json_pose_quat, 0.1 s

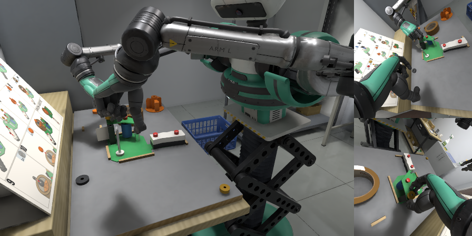R 548 -103 111, 0 1 -100, -65 76 1, 36, tips 15 22 125, 24 72 125, 6 72 125, -10 40 66, -22 39 59. L 527 199 212, 1 -1 -100, -35 94 -1, 37, tips 15 -11 113, 15 -83 114, 7 -44 74, -10 -40 66, -21 -39 60. Base. Camera 587 643 440, -33 -84 -43, -93 36 -1
{"right": {"position": [0.548, -0.103, 0.111], "rotation": [0.002, -0.347, 0.938, 0.005], "gripper": 0.036, "thumb": [0.015, 0.022, 0.125], "index": [0.024, 0.072, 0.125], "middle": [0.006, 0.072, 0.125], "ring": [-0.010, 0.040, 0.066], "little": [-0.022, 0.039, 0.059]}, "left": {"position": [0.527, 0.199, 0.212], "rotation": [0.003, -0.180, 0.984, -0.004], "gripper": 0.037, "thumb": [0.015, -0.011, 0.113], "index": [0.015, -0.083, 0.114], "middle": [0.007, -0.044, 0.074], "ring": [-0.010, -0.040, 0.066], "little": [-0.021, -0.039, 0.060]}, "base": [0.000, 0.000, 0.000]}

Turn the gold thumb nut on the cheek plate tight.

{"right": {"position": [0.548, -0.103, 0.113], "rotation": [-0.004, -0.402, 0.916, 0.000], "gripper": 0.035, "index": [0.024, 0.071, 0.125], "ring": [-0.010, 0.040, 0.065], "little": [-0.021, 0.038, 0.059]}, "left": {"position": [0.526, 0.199, 0.212], "rotation": [0.003, -0.180, 0.984, -0.005], "thumb": [0.014, -0.011, 0.113], "middle": [0.007, -0.044, 0.075], "ring": [-0.010, -0.040, 0.065], "little": [-0.021, -0.039, 0.059]}}
